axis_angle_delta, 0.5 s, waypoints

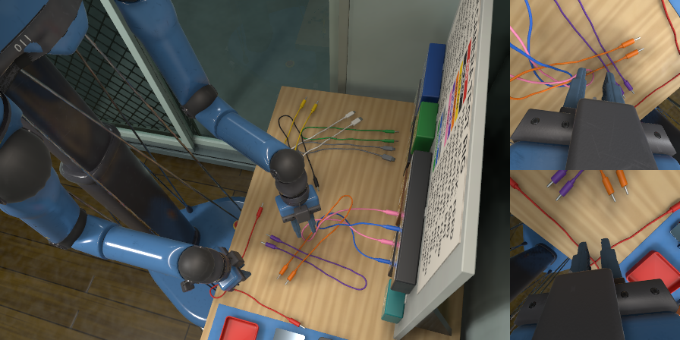R 320 -167 96, 18 23 -95, 78 -63 0, 20. L 453 -29 126, 18 -27 -95, -84 -55 -1, 28. Base. Camera 599 -380 1156, -27 41 -87, 95 28 -16

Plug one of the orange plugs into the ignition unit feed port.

right position: 0.0 0.0 0.0
left position: -1.0 -7.3 -4.1; rotation: -0.02 0.00 -1.00 45.5
base: 0.0 0.0 0.0
